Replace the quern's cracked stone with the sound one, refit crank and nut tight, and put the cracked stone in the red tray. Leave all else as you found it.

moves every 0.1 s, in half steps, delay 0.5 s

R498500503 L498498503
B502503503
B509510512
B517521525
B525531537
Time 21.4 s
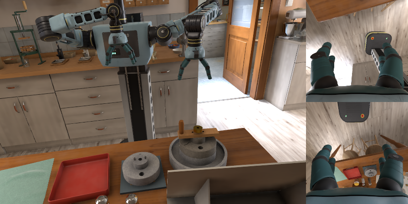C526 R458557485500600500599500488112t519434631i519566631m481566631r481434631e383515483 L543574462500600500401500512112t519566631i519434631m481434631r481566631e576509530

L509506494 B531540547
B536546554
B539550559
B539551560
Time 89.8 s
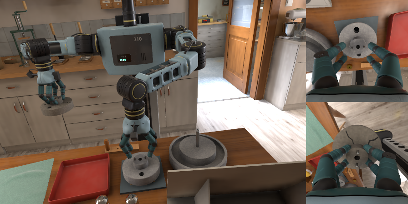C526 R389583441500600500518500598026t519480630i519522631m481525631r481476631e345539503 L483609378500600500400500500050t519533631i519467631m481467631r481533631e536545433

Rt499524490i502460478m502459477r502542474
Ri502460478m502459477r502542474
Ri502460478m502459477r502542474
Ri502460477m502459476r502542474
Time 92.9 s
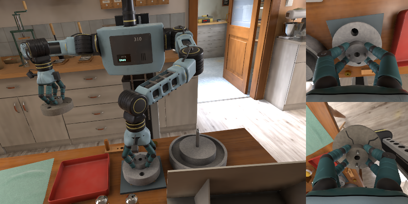C526 R389583441500600500518500598026t519480630i519522631m481525631r481476631e345539503 L482618378500600500400500500031t520523630i519476631m481477631r481523631e535549433

Ri503460478m503459476r502542474 L630390541502506501500
Ri503460478m503459476r502542474 L634398542501506498500
Ri503460478m503459476r502542474 L638404544501508498500
Ri503460478m503459476r502542474 L638424546
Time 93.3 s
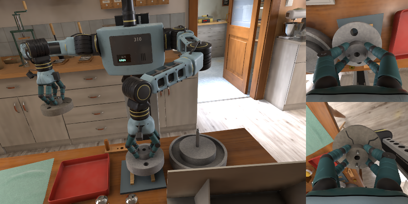C526 R389583441500600500518500598026t519480630i519522631m481525631r481476631e345540503 L488606380500600499400500501031t520523630i519476631m481477631r481522630e544544434

Ri503460478m503459476r502542474 L639448545501508498500
Ri503460478m503459476r502542474 L612488537
Ri503460478m503459476r502542473 L571520523
Ri503460478m503459476r502542473 L530530512
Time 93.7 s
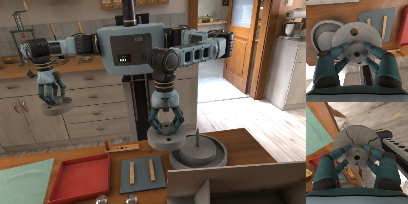C526 R389583441500600500518500598026t519480630i519522631m481525631r481476631e345540504 L512587387500600499400500505031t520523630i519476631m481477631r481522630e569535443

Ri503460478m503459476r503542474
Ri503460478m503459476r503542474 L501500503500500500500
Ri503460478m503459476r503542474 L500492504
Rt499523490i503460478m503459476r503542474
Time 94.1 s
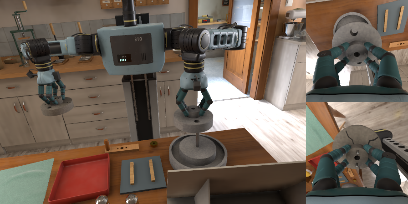C526 R389583441500600500518500598026t519480630i519522631m481525631r481476631e345540503 L533580393500600499400500508031t520523630i519476631m481477631r481522630e582535454

Ri503460478m503459476r503542474
Ri503460478m503459476r503542474 L501494503
Ri503460478m503459476r503542474 L496500502
Ri503460478m503459476r503542474 L493508503
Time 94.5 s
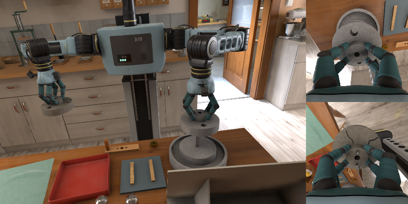C526 R389583441500600500518500598026t519480630i519522631m481525631r481476631e345540503 L535585394500600500400500509031t520523630i519476631m481477631r481522630e582536454

Ri503460478m503459476r503542474 L493514503e494502494
Ri503460478m503459476r503542474 L497518505e496504495
Ri503460478m503459476r503542474 L500518504e498502499
Ri503460478m503459476r503542474 L501514506i501541477m501541476r501461478e500502500
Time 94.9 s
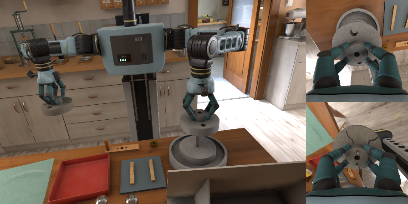C526 R389583441500600500518500598026t519480630i519522631m481525631r481476631e345540503 L535585394500600500400500509031t520523630i519476631m481477631r481522630e582536454

Ri503460478m503459476r503542474 L501506506t498472488i501541477m501541476r501461478
Ri503460478m503459476r503542474 Li501541477m501541476r501461478
Ri503460478m503459476r503542474 Li501541477m501541476r501461478
Ri503460478m503459476r503542474 L501492503i501541477m501541476r501461478
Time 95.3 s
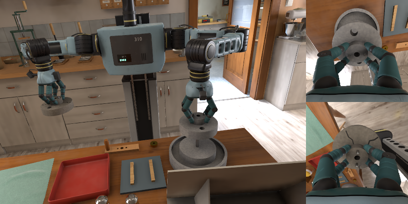C526 R389583441500600500518500598026t519480630i519522631m481525631r481476631e345539503 L534589394500600500400500509031t520523630i519476631m481477631r481522630e582537454

Ri503460478m503459476r503542474 Li501541477m501541476r502461478
Ri503460478m503459476r503542474 Li502541477m501541476r502461478
Ri503460478m503459476r503542474 L501506503i502541477m502541476r502461478
Ri503460478m503459476r503542474 L500524504i502541477m502541476r502461478
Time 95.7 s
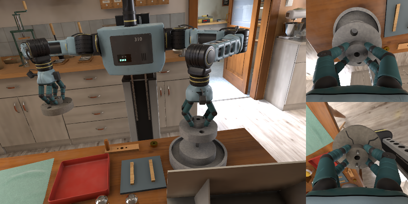C526 R389583441500600500518500598026t519480630i519522631m481525631r481476631e345540503 L534591394500600500400500509031t519523630i519476631m481477631r481522630e582537454

Ri503460478m503459476r503542474 L500542504i502541477m502541476r502461478
Ri503460478m503459476r503542474 L502552504i502541477m502541476r502461478
Ri503460478m503459476r503542474 L501550503i502541477m502541476r502461478
Ri503460478m503459476r503542474 L501542503i502541477m502541476r502461478
Ri503460478m503459476r503542474 L500528504i502541477m502541476r502461478
Ri503460478m503459476r503542474 L501518506i502541477m502541476r502461478
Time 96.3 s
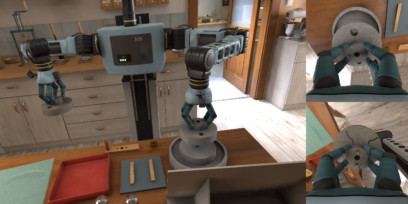C526 R389583441500600500518500598026t519480630i519522631m481525631r481476631e345540503 L534595394500600500400500509031t519523630i519476631m481477631r481522630e582539454

Ri503460478m503459476r503542474 L501510506i502541476m502541475r502461478
Ri503460478m503459476r503542474 Li502541476m502541475r502461478
Ri503460478m503459476r503542474 L501496503i502541476m502541475r502461478
Ri503460478m503459476r503542474 Li502541477m502541476r502461478
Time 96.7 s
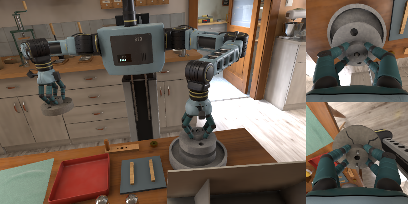C526 R389583441500600500518500598026t519480630i519522631m481525631r481476631e345540503 L534604394500600500400500509031t519523630i519476631m481477631r481522630e582541454

Ri503460478m503459475r503542473 Li502541477m502541476r502461478
Ri503460478m503459475r503542473 Li502541477m502541476r502461478
Ri503460478m503459475r503542473 Li502541476m502541475r502461478
Ri503460478m503459476r503542473 Li502541476m502541475r502461478
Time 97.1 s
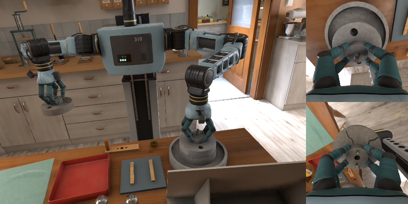C526 R389583441500600500518500598026t519480630i519522631m481525631r481476631e345540503 L534607394500600500400500509031t519523630i519476631m481477631r481522630e581543454

Ri503460478m503459476r503542473 L501500503t499481493i502529487m502529487r502473488
Ri503460478m503459476r503542473 L501498503t500495499i500507498m500507498r500493498
Ri503460478m503459475r503542473 L501496503t500502500i500498500m500498500r500501500
Ri503460478m503459475r503542473 Lt500504500i500497500m500497500r500503500
Ri503460478m503459475r503542473 L502488504t500506500i500495500m500494500r500507500
Ri503460478m503459476r503542473 L502468504t499507500i500495500m500494500r500508500
Ri503460478m503459476r503542473 L502446504t499504500i500495500r500507500
Ri503460478m503459476r503542473 L502430504i500498500m500498500r500503500
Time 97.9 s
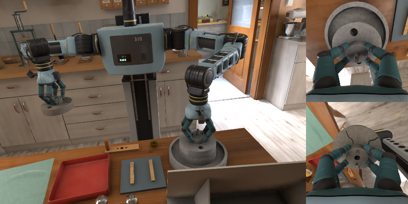C526 R389583441500600500518500598026t519480630i519522631m481525631r481476631e345539503 L533607394500600500400500509032t519524631i519475631m481476631r481523631e581543454

Ri503460478m503459475r503542473 L497418505502504501500
Ri503460478m503459476r503542473 L480404509502512501500
Ri503460478m503459476r503542473 L454402514500526500500
Ri503460478m503459476r503542473 L412424523500546500500e461466464
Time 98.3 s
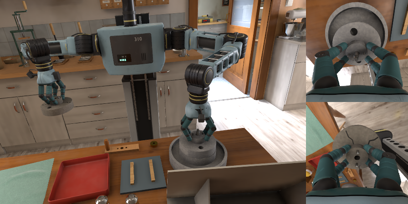C526 R389583441500600500518500598026t519480630i519522631m481525631r481476631e345539503 L533605394500600499400500509044t519530631i519470631m481470631r481529631e582542454

Ri503460478m503459476r503542473 L381456532500564500500
Ri503460478m503459476r503542473 L361494538501576498500
Ri503460478m503459476r503542473 L355518539500580500500
Ri503460478m503459476r503542473 L354534541502580501500
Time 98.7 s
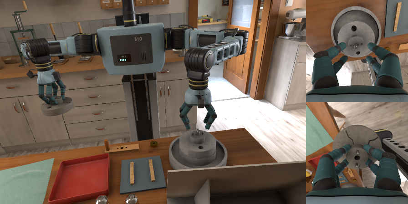C526 R389583441500600500518500598026t519480630i519522631m481525631r481476631e345539503 L532592394500600500401500511047t519531631i519468631m481468631r481532631e582538454

Ri503460478m503459476r503542473 L355540539501580503500
Ri503460478m503459476r503542473 L355544539501578503500
Rt499523491i503460478m503459476r503542473 L355548539499578502500
Ri503460478m503459476r503542473 L358556539499576502500
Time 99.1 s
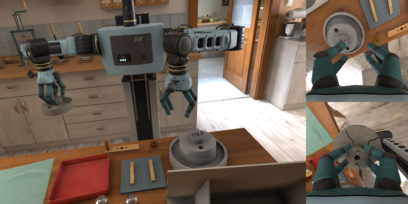C526 R389583441500600500518500598026t519480630i519522631m481525631r481476631e345540503 L515582398500600499409501542047t519531631i519468631m481468631r481532631e574534447

Ri503460478m503459475r503542473 L368566538499572502500
Ri503460478m503459475r503542473 L386582532501564503500
Ri503460478m503459475r503542473 L413592526501550503500
Ri503460478m503459476r503543473 L447586517498530503500
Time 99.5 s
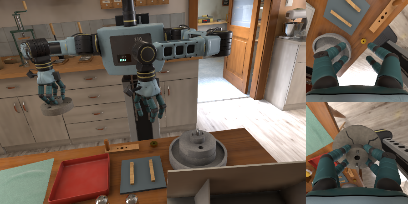C526 R389583441500600500518500598026t519480630i519522631m481525631r481476631e345540503 L489589405501600500439500579047t519531631i519468631m481468631r481532631e558536438

Ri503460478m503459476r503543473 L476568508498514503500
Ri503460478m503459476r503543473 L495540504
Ri503460478m503459476r503543473 L502518501
Ri503460478m503459476r503543473
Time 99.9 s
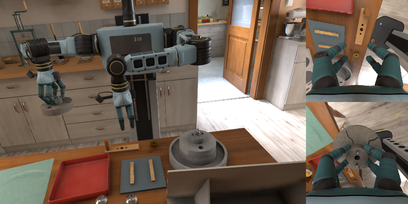C526 R389583441500600500518500598026t519480630i519522631m481525631r481476631e345540503 L464602411501600501481500598047t519531631i519468631m481468631r481532631e535543433

Ri503460478m503459476r503543473
Ri503460478m503459476r503543473
Ri503460478m503459476r503543473 Lt500498500i500502500m500502500r500498500
Ri503460478m503459476r503543473 L505518503t500496500i500506499m500506499r500494499
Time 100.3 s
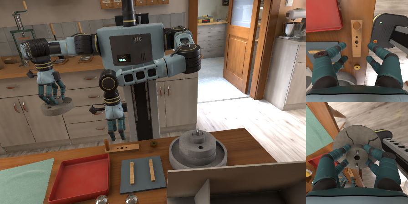C526 R389583441500600500518500598026t519480630i519522631m481525631r481476631e345539503 L459612412501600500491500600047t519531631i519468631m481468631r481532631e532547433

Ri503460478m503459476r503543473 L505544503t500499500i500501500m500501500r500499500
Ri503460478m503459476r503543473 L505568503i500501500m500501500r500500501
Ri503460478m503459476r503543473 L503578502m500499501r500501501
Ri503460478m503459476r503543473 L503570502m500499500
Ri503460478m503459476r503543473 L502554504
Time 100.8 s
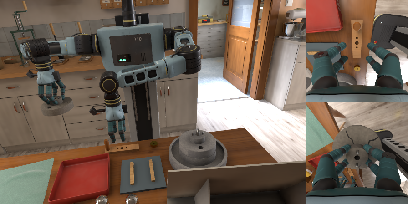C526 R389583441500600500518500598026t519480630i519522631m481525631r481476631e345540503 L459613412500600500491500600046t519530631i519469631m481469631r481531631e532548433

Ri503460478m503459476r503543473 L502534504
Ri503460478m503459476r503543473
Ri504460478m503459476r503543473
Ri504460478m503459476r503543473
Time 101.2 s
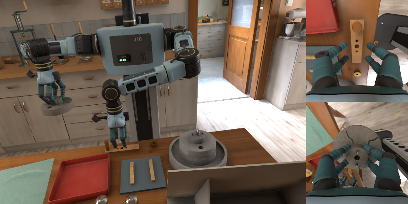C526 R389583441500600500518500598026t519480630i519522631m481525631r481476631e345540503 L459624412500600501491499600043t519530631i519471631m481471631r481530631e531553434

Ri504460478m503459476r503543473
Ri504460478m503459476r503543473
Ri504460478m503459476r503543473 Lt500496500i500504500m500505500r500495499
Ri504460478m503459476r503543473 Lr500495499
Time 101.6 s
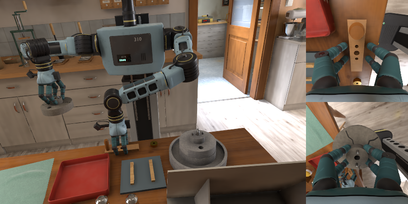C526 R389583441500600500518500598026t519480630i519522631m481525631r481476631e345540503 L459630412500600500491500600043t519530631i519471631m481470631r481530631e530555435

Ri504460478m503459476r503543473 Lt500496500i500504500r500495500
Ri504460478m503459476r503543473 Lt500496500i500504500m500505500r500496500
Ri504460478m503459476r503543473 Lt500496500i500504500m500505500r500496500
Ri504460478m503459476r503543473 Lt500496500i500504500r500496500
Ri504460478m503459476r503543473 Lt500499500i500501500m500502500r500498500
Ri504460478m503459476r503543473 Lt500494498i500510497m500511497r500490497
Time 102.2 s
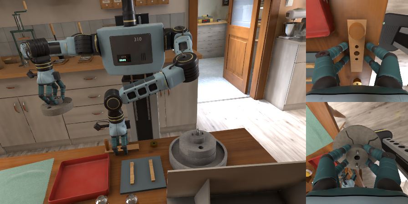C526 R389583441500600500518500598026t519480630i519522631m481525631r481476631e345540503 L459630412500600500491500600038t519527631i519473631m481473631r481527631e530555435

Ri504460478m503459476r503543473 Lt500489496i500519493m500519493r500481493
Ri504460478m503459476r503543473 Lt500486495i500523492m500524491r500477491
Ri504460478m503459476r503543473 L503492502m500523491
Ri504460478m504459476r503543473 L506470501
Ri504460478m504459476r503543473 L517444499i500521492
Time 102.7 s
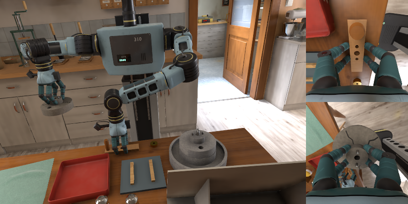C526 R389583441500600500518500598026t519480630i519522631m481525631r481476631e345540503 L459630412500600500491500600032t519524631i519476631m481476631r481524631e530555435

Ri504460478m504459476r503543473 L543416492
Ri504460478m504459476r503543473 L573402485
Ri504460478m504459476r503543473 L605400476
Ri504460478m504459476r503543473 L627408471500502500500
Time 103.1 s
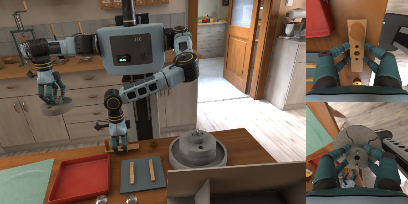C526 R389583441500600500518500598026t519480630i519522631m481525631r481476631e345540503 L459629412500600500491500600028t519522630i519478630m481478631r481522630e531555434

Ri504460478m504459476r503543473 L641418468
Ri504460478m504459476r503543473 L648426467
Ri504460478m504459476r503543473 L649430466501502498500
Ri504460478m504459475r503543472 L652434465
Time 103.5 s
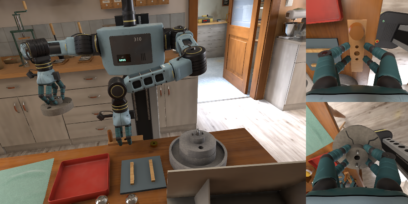C526 R389583441500600500518500598026t519480630i519522631m481525631r481476631e345540503 L469614410500600500491500600028t519522630i519478630m481478631r481522630e542547434

Ri504460478m504459475r503543472 L652436465
Ri504460478m504459476r503543473 L653442466501502498500
Ri504460478m504459476r503543473 L651450467
Ri504460478m504459475r503543472 L639464469501502498500e553480547
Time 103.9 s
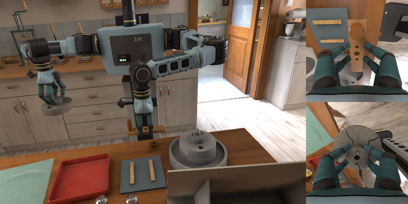C526 R389583441500600500518500598026t519480630i519522631m481525631r481476631e345540503 L493601404499600499492501600028t519522630i519478630m481478631r481522630e562541439

Ri504460478m504459475r503543472 L609490476e537492535
Ri504460478m504459475r503543472 L575508486
Ri504460478m504459476r504543473 L539514494
Ri504460478m504459476r504543473
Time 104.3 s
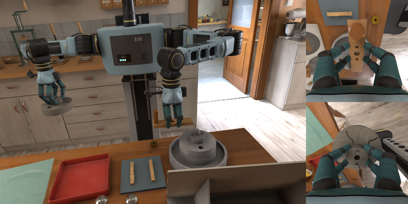C526 R389583441500600500518500598026t519480630i519522631m481525631r481476631e345540503 L515592398499600499493501600028t519522630i519478630m481478631r481522630e573537446

Ri504460478m504459475r504543472
Ri504461478m504459475r504543472
Ri504461478m504459475r504543472
Rt498523490i504460479m504459476r504543473
